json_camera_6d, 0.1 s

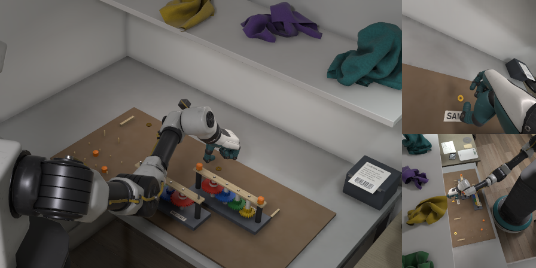R 52 72 1938, -11 74 66, 85 -28 46, 18, tips 17 24 106, 17 70 108, 6 44 74, -10 40 66, -22 39 59. Base. Camera 1263, 5 -80 -60
{"arm": {"position": [0.052, 0.072, 1.938], "rotation": [-0.521, -0.610, 0.597, 0.846, -0.277, 0.455], "gripper": 0.018, "thumb": [0.017, 0.024, 0.106], "index": [0.017, 0.070, 0.108], "middle": [0.006, 0.044, 0.074], "ring": [-0.010, 0.040, 0.066], "little": [-0.022, 0.039, 0.059]}, "base": [0.000, 0.000, 0.000]}

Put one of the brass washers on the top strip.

{"arm": {"position": [0.057, 0.077, 1.950], "rotation": [-0.511, -0.612, 0.603, 0.853, -0.277, 0.442], "gripper": 0.018, "thumb": [0.016, 0.023, 0.106], "index": [0.016, 0.071, 0.108], "middle": [0.006, 0.044, 0.074], "ring": [-0.010, 0.040, 0.066], "little": [-0.022, 0.039, 0.059]}, "base": [0.000, 0.000, 0.000]}
